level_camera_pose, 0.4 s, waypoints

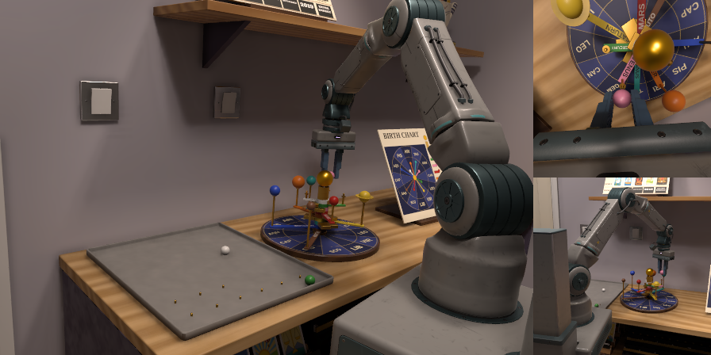R 193 256 1223, 0 100 0, -97 0 -24, 24. Base. Camera 423, 1 22 98, 100 -6 0
R548564556500600500403500476024 B500500500

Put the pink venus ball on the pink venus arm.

R548570556500600500403500476001
